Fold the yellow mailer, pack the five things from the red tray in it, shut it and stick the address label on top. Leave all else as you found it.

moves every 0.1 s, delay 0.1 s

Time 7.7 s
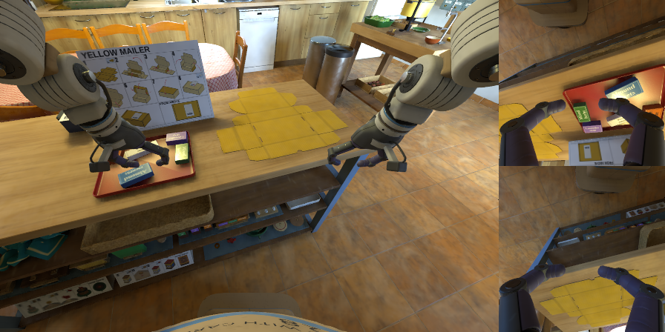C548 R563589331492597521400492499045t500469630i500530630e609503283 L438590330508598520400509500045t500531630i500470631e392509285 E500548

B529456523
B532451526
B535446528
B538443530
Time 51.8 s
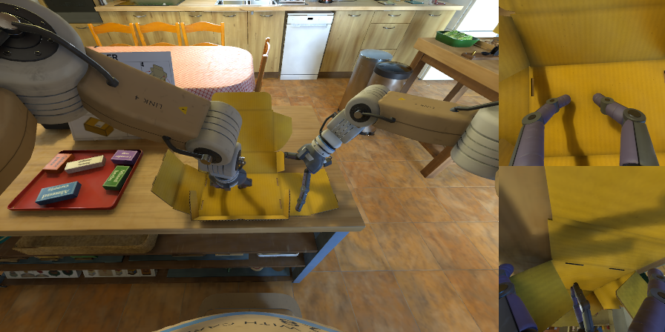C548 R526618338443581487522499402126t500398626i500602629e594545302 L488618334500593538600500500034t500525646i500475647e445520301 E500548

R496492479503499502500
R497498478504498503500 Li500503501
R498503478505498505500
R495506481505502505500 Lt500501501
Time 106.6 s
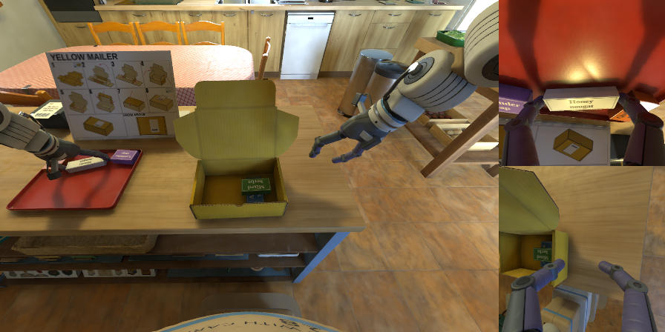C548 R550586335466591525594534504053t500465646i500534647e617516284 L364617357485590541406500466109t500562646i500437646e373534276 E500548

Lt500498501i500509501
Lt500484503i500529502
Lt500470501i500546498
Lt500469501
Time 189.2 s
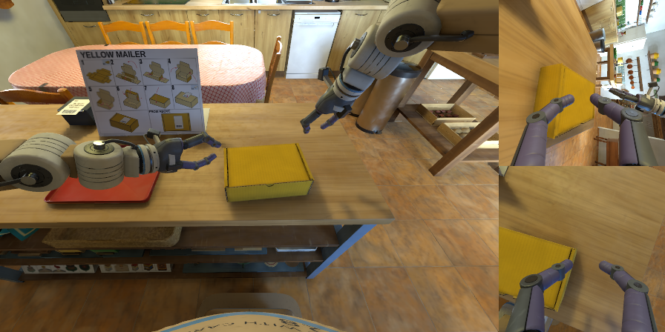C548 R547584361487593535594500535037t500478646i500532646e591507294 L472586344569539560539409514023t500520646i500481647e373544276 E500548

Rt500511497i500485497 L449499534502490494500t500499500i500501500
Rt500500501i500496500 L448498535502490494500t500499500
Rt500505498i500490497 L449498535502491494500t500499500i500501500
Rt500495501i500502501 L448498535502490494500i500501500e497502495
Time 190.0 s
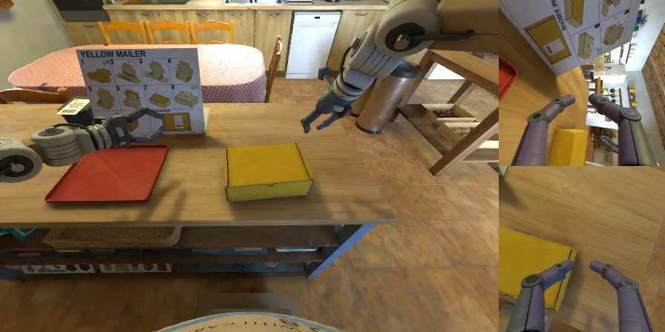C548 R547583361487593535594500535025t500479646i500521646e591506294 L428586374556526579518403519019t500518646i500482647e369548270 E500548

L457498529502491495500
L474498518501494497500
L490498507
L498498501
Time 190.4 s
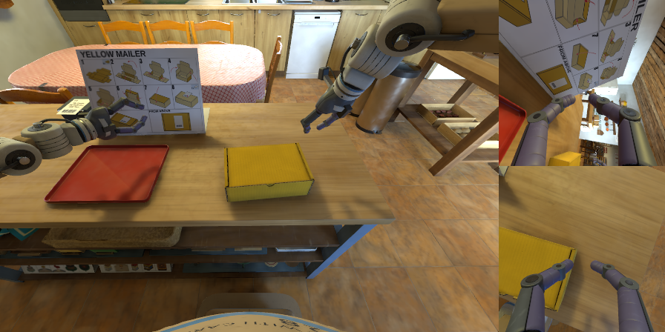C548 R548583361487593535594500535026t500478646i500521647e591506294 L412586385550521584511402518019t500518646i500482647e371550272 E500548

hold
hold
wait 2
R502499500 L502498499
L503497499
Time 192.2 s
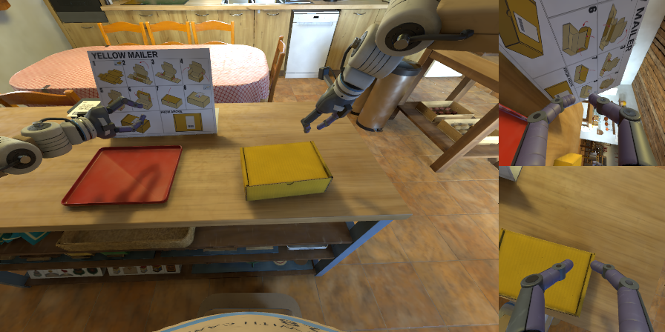C548 R548583361487593535594500535026t500478646i500521647e588506293 L412586385549521585511402518019t500518646i500482647e368550272 E500548

B496565487
B496568487
B496569486
B497570486
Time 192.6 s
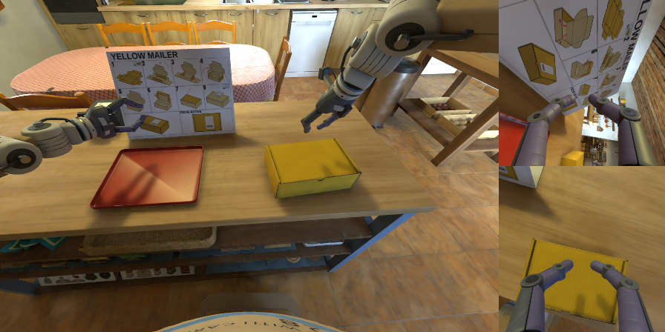C548 R548583361487593535594500535026t500478646i500521647e588506293 L412586385549521585510402518019t500518646i500482647e368550273 E500548

B497574485
B496572486
B496570486
B497567487
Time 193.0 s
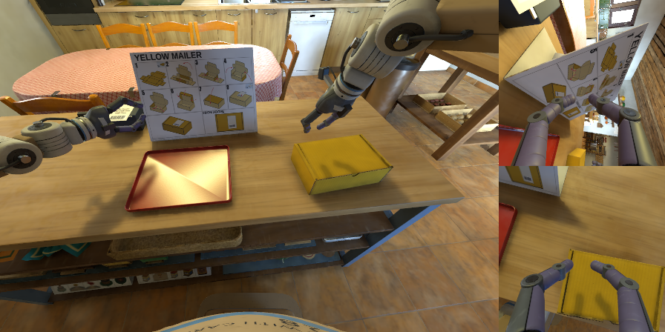C548 R548583361487593535594500535026t500478646i500521647e588506293 L412586385549521585510402518019t500518646i500482647e368550273 E500548

B497565487
B497560488
B497555489
B497548491
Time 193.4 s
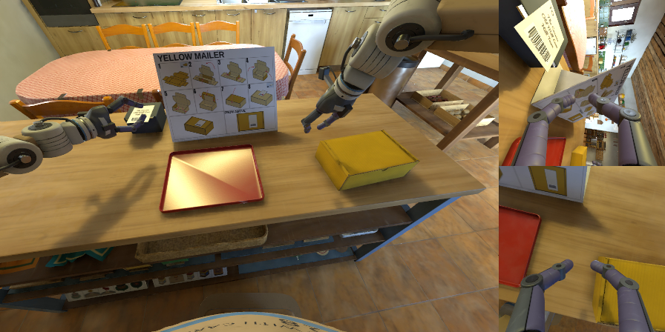C548 R548583361487593535594500535026t500478646i500521647e589507293 L413586385549521584510402518019t500518646i500482647e369550273 E500548

B497541492
B498534493
B499525495
B499518496
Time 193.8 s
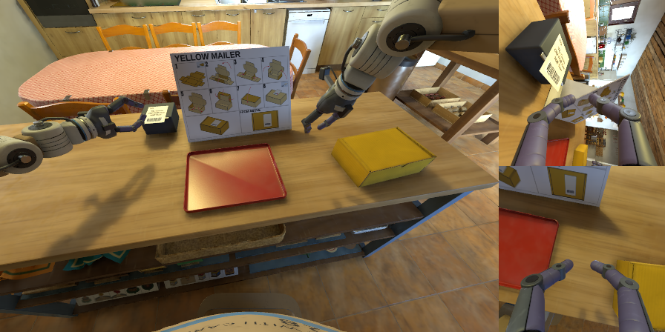C548 R548583361487593535594500535026t500478646i500521647e591507294 L413586385549521584511402518019t500518646i500482647e371550273 E500548

B499509498
hold
hold
hold
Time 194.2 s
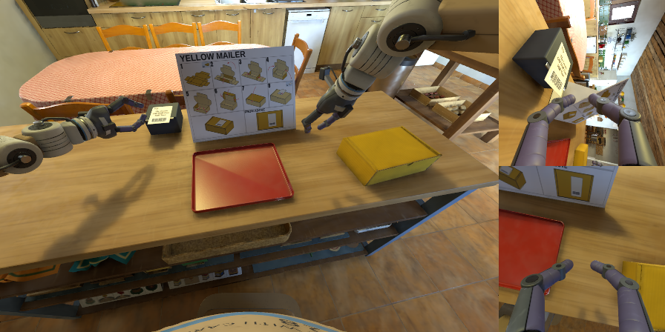C548 R548583361487593535594500535026t500478646i500521647e592507294 L413586385549521584511402518019t500518646i500482647e372550272 E500548

hold
hold
hold
hold
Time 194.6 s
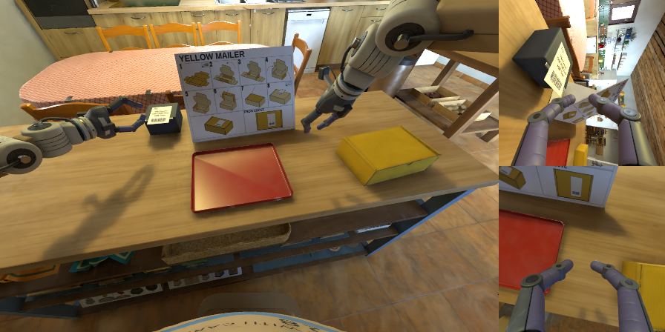C548 R548583361487593535594500534026t500478646i500521647e591506294 L412586385549521585511402518019t500518646i500482647e371550272 E500548

L500509500
L498519501500501500500
L498520501
L499513500
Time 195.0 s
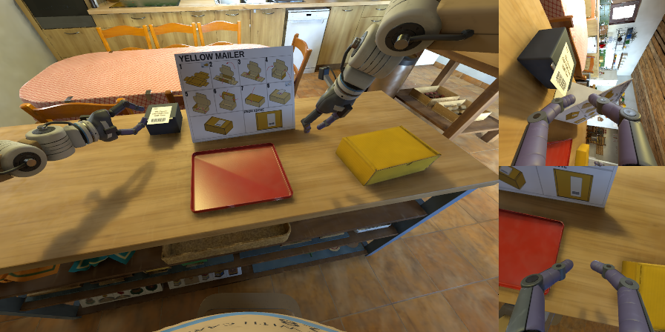C548 R548583361487593535594500535026t500478646i500521647e591506294 L411591386550521584511402518019t500518646i500482647e373553274 E500548

L500506499
L501501499
hold
hold
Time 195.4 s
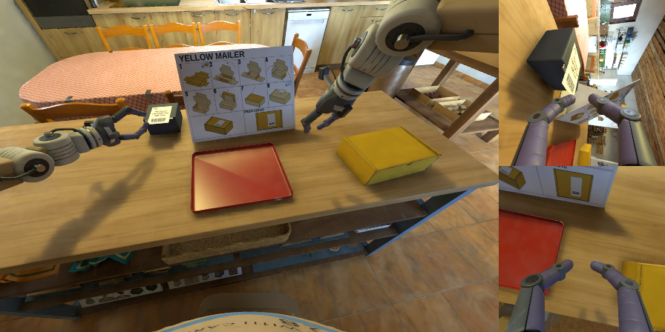C548 R548583361487593535594500535026t500478646i500521647e591506294 L411594386550521584511402518019t500518646i500482647e373555274 E500548

L503509502
L505519506
L507520509
L508515510
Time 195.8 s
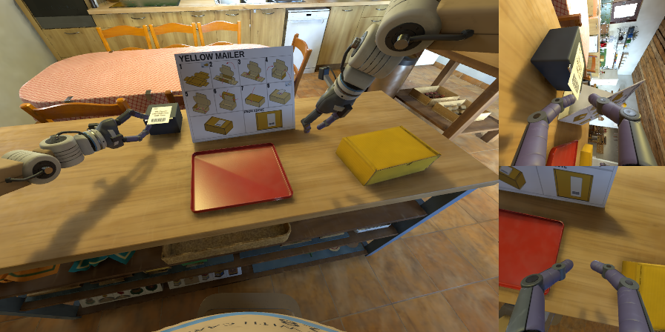C548 R548583361487593535594500535026t500478646i500521647e591506294 L412600388550521584511402518019t500518646i500482647e378559278 E500548

L510507512
L510501513
L508499510
L504498505
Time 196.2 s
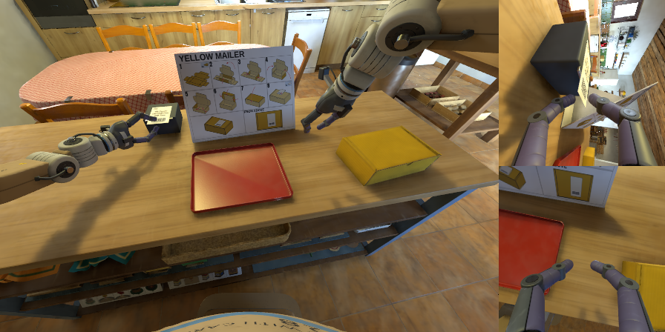C548 R548583361487593535594500535026t500478646i500521647e591506294 L416603394550521584511402518019t500518646i500482647e383562283 E500548

L502498501
hold
hold
Lt500496500i500505500
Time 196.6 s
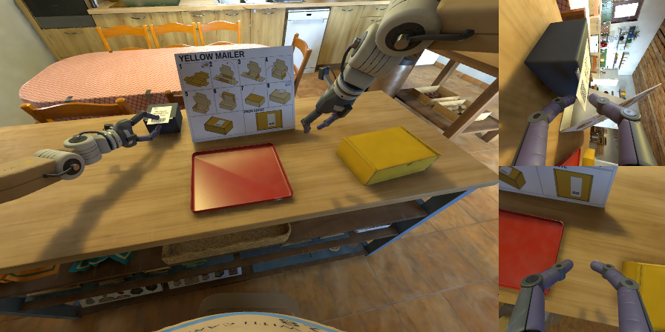C548 R548583361487593535594500535026t500478646i500521647e591506294 L416603395550521584511402518019t500518646i500482647e384562283 E500548

hold
Lt500496501i500505500
Lt500496501i500505500
Lt500496500i500505500
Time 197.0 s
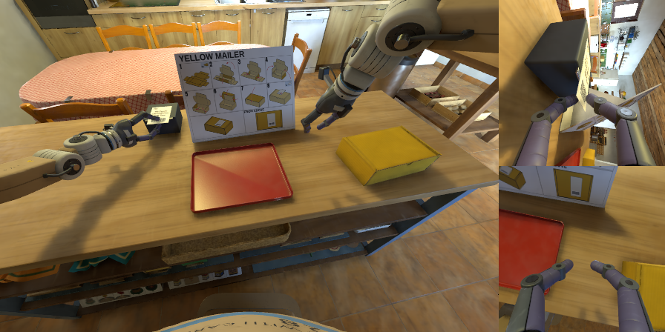C548 R548583361487593535594500535026t500478646i500521647e591506294 L416603395550521584511402518008t500513646i500488647e384562283 E500548

Lt500494500i500505500
Lt500494500i500505500
Lt500495500i500505500
L501497498t500494496i500510495
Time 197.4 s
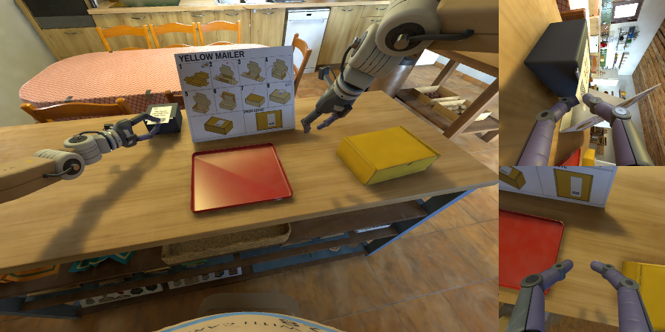C548 R548583361487593535594500535026t500478646i500521647e591506294 L416603395550521584511402518000t500508647i500493647e384562283 E500548

L501492498t500483490i500524485
L501485498t500474482i500536472
L501479496t500473482i500537472
L502477494i500537472
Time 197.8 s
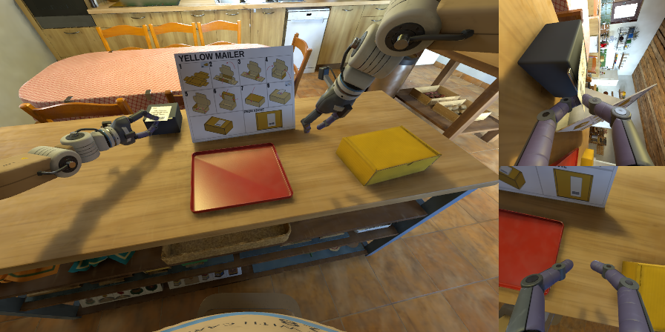C548 R548583361487593535594500535026t500478646i500521647e591506294 L416599394550521584511402518000t500506645i500496645e381559282 E500548

L503473493
L503472492t500474483
L503480493
L502488496
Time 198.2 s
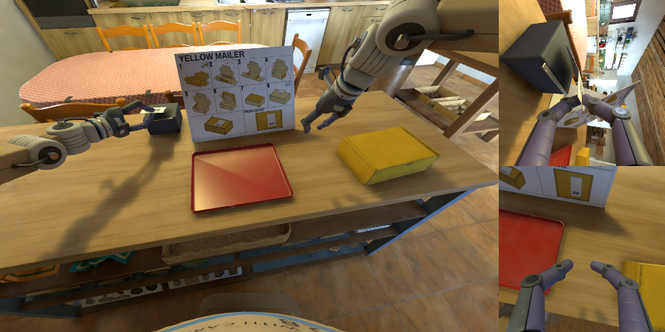C548 R548583361487593535594500535026t500478646i500521647e591506294 L417589392550521584511402518000t500506645i500496645e377553279 E500548

hold
hold
hold
R501499501 L504492483
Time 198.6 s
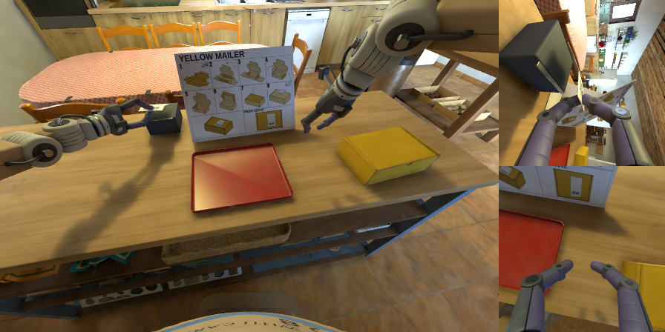C548 R548583361487593535594500535026t500478646i500521647e591506294 L417588392550521584511402518000t500506645i500496645e376553279 E500548

R501500504 L507487467
R501500505 L509485457
R501500505 L511488454
R501501506 L514491450
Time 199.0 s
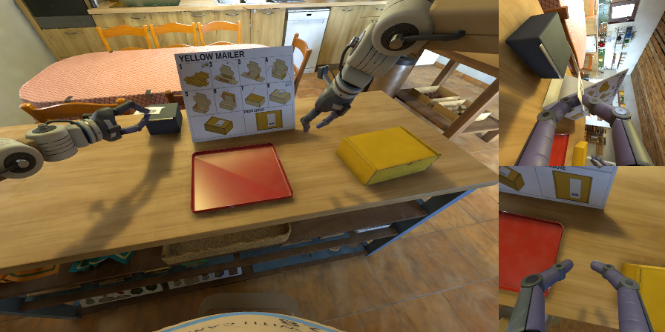C548 R548584364487593535594500535026t500478646i500521647e589507295 L420584376549521584511402518000t500506645i500496645e367549267 E500548

R501501506 L518493448
R501500506 L524495451
R501499505 L530495458500502499500e494495486
R501499503 L539497470e501501502
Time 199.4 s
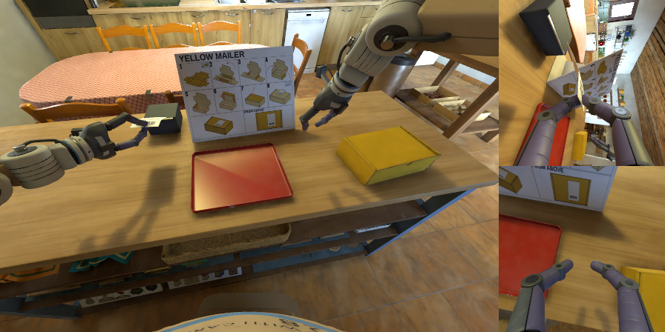C548 R548584367487593535594500535026t500478646i500521647e587508296 L429582357550521584510402518000t500506645i500496645e362547256 E500548

L548497482500503499500e507506517
L556499491500503498500e514510531
L558498496500502498500
L559498497500502498500
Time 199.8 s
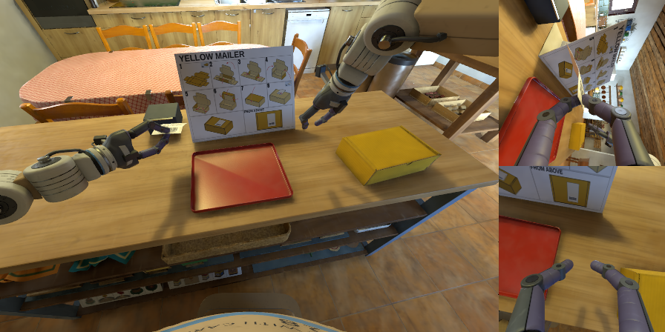C548 R548584367487593535594500535026t500478646i500521647e586509296 L450582353553520583509402518000t500506645i500496645e367550266 E500548

L558499496500502498500
L560498496500502498500
L559499497499502499500e538512540
L558498498500502499500e541511537
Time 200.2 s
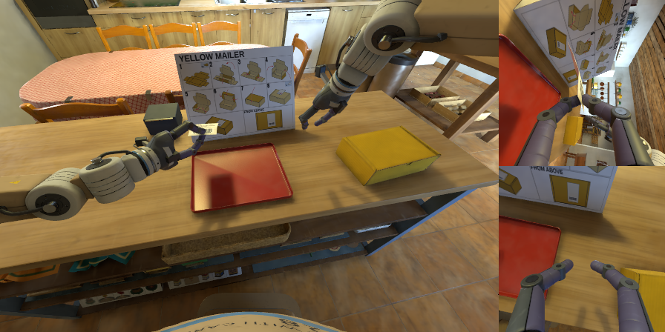C548 R548584367487593535594500535026t500478646i500521647e586509296 L474582352556519581507402519000t500506645i500496645e380557282 E500548

L559499497500502498500e544513533
L559499496500502498500e549514530
L557499497500501498500
L558498497500502498500
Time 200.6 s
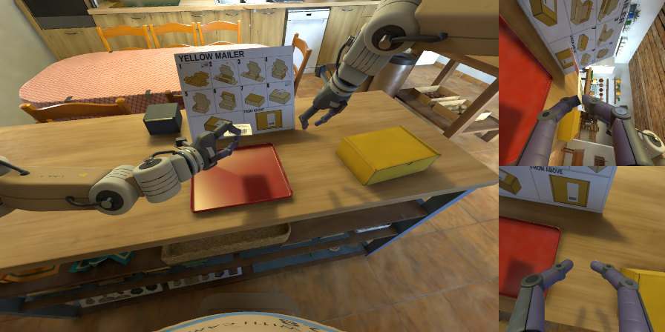C548 R548584367487593535594500535026t500478646i500521647e586508296 L498582351558518579505402519000t500506645i500496645e399562294 E500548

L555498497
L534499497500501499500
L513499497
hold
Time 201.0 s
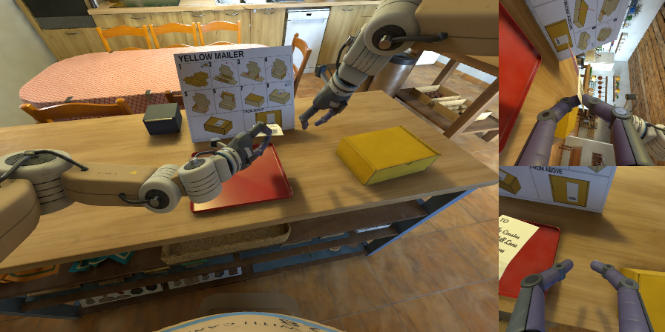C548 R547584367487593535594500535026t500478646i500521647e586508296 L514582350560517578503402519000t500506645i500496645e412565298 E500548

hold
hold
hold
L499499499
R499499498 L498499499
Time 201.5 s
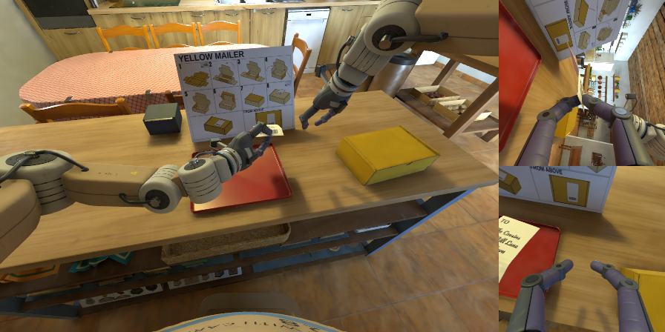C548 R548584367487593535594500535026t500478646i500521647e586508296 L513581350560517578503402519000t500506645i500496645e412565298 E500548

L498499499
hold
hold
hold
B500496501
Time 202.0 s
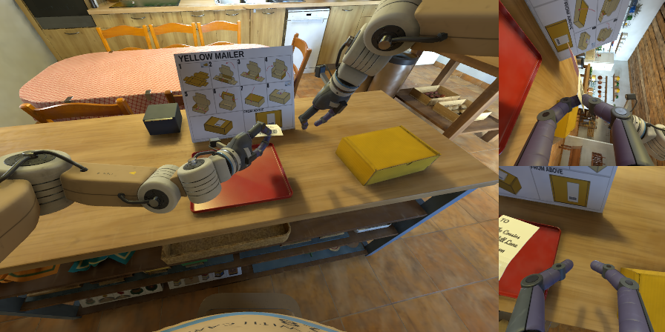C548 R547585367487593535594500535026t500478646i500521647e586509296 L513582351560517578503402519000t500506645i500496645e412565298 E500548

B500489503
B500480505
B499471508
R503499499 B499462510
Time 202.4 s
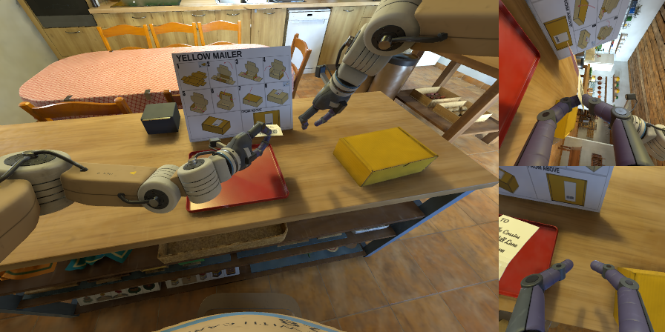C548 R548584367487593535594500535026t500478646i500521647e587509296 L513582351560517578503402519000t500506645i500496645e413565298 E500548

B500455512
L501499499 B500449513
B500443515
B499437516
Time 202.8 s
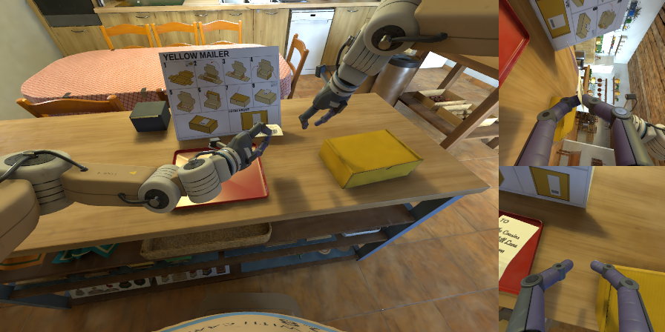C548 R548584367487593535594500534026t500478646i500521647e586509296 L513582351560517578503402519000t500506645i500496645e412565298 E500548

B499431518
B500430518
B500426519
B500426519
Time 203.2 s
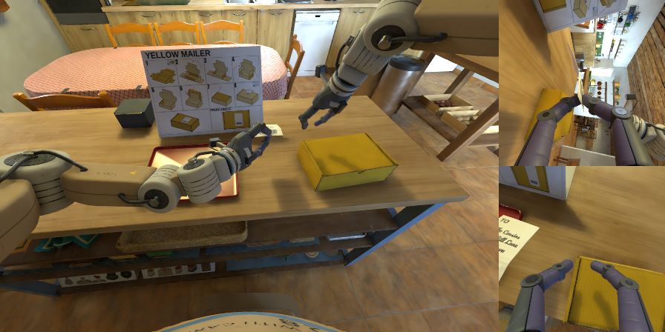C548 R547584367487593535594500534026t500478646i500521647e586509296 L513582351560517578503402519000t500506645i500496645e412565298 E500548

B500427519
B500426519
B500429518
B499432518
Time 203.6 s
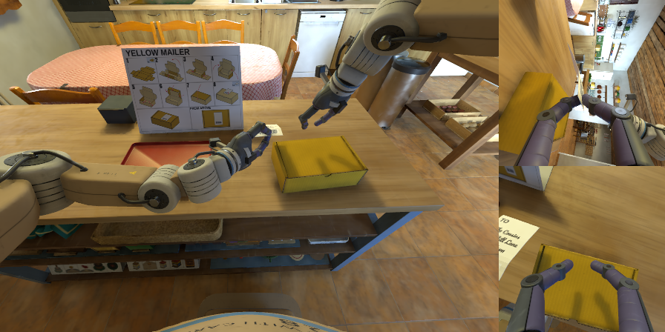C548 R547585367487593535594500535026t500478646i500521647e586509296 L513582351560517578503402519000t500506645i500496645e411565298 E500548

B499436517
B500441515
Lt500474484i500537471 B500447513
B500453512
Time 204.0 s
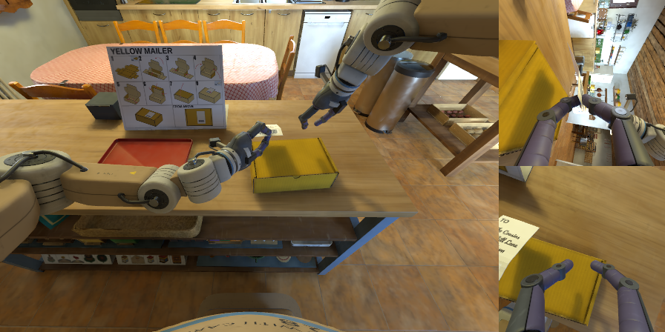C548 R547584367487593535594500535026t500478646i500521647e585509296 L513582351560517578503402519000t500506645i500496645e411565298 E500548

B499462510
B499468508
B500477506
B500485504
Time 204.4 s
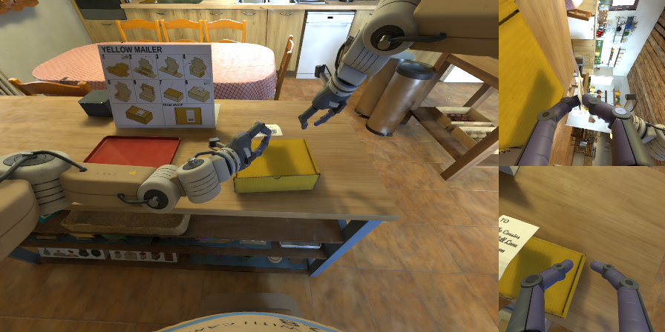C548 R547584367487593535594500535026t500478646i500521647e585508296 L513582351560517578503402519000t500506645i500496645e411565298 E500548

hold
hold
hold
hold
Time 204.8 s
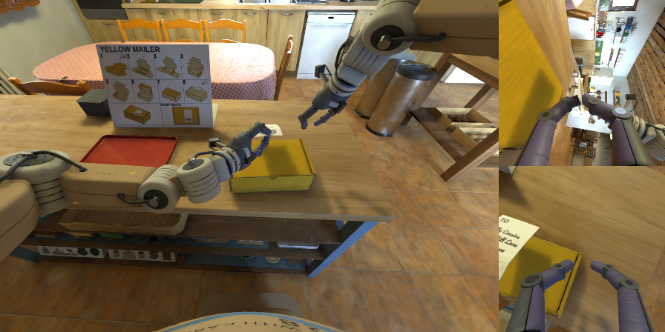C548 R547584367487593535594500535026t500478646i500521647e586509296 L513582351560517578503402519000t500506645i500496645e412565298 E500548

hold
R495500497 L511509491495501500500
R490502496 L520519484490501500500
R487503495500501500500 L517522483485501499500
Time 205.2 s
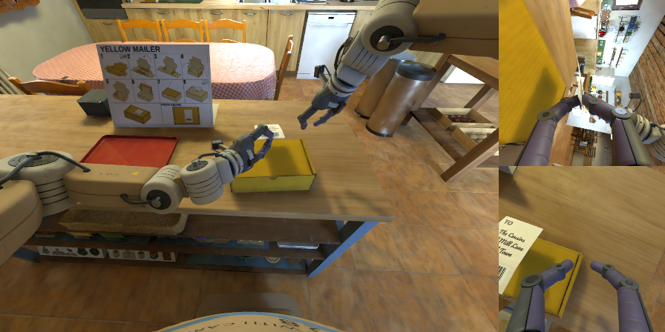C548 R546585367487593535594500534026t500478646i500521647e586509296 L516584349561521577503403523000t500506645i500496645e413565298 E500548

R487503495 L509519486482500499500
R487502495 L502516488480500499500
R486503495 L500514490479500500500
R478507494500501500500 L500512493479501500500
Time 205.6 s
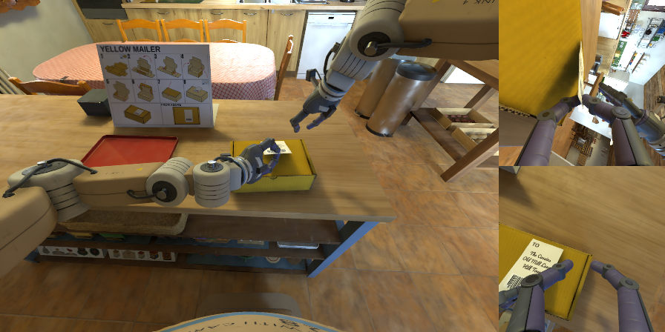C548 R540587365487593535594500534026t500478646i500521647e582509297 L520594343561540568502413550000t500506645i500496645e417571297 E500548

R468511493 L499510495479501500500
R462514492 L499507496484500500500
R463514492 L499503497491500500500
R470515492 L499501497496500501500
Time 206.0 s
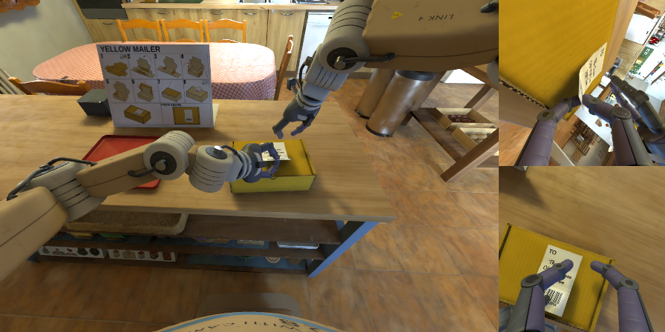C548 R528592363487593535594500533026t500478646i500521647e575512299 L520597342562553558501426567000t500506645i500496645e420571297 E500548

R478515493
R487517495
R494517496
R499512497
